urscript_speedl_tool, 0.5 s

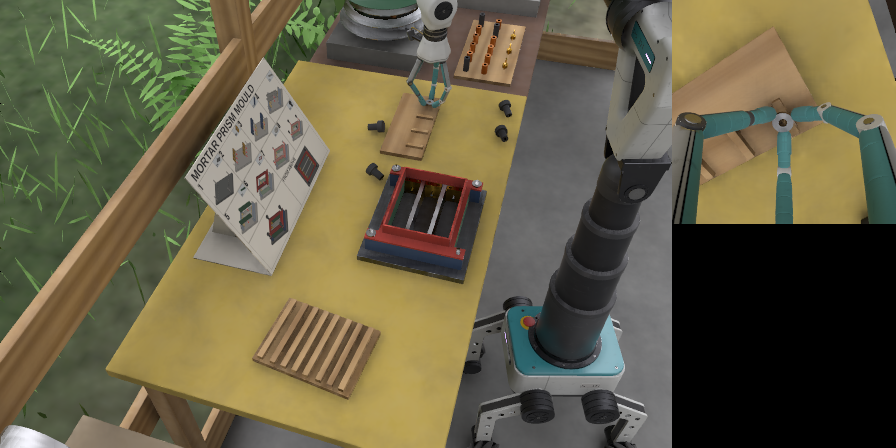R 204 1140 1461, 0 100 0, 98 0 20, 18, tips 0 -16 200, 13 8 199, -14 8 200. Base. Camera 1166, -3 74 67, 100 4 0

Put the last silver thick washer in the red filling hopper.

speedl(in_tool([-0.001, 0.001, -0.049, 0.00, 0.00, 0.00]), a=5)
rq_move(251)
set_thumb([0.000, 0.006, -0.002])
set_index([-0.006, -0.002, -0.001])
set_middle([0.003, -0.002, -0.001])
set_base([0.000, 0.000, 0.000])
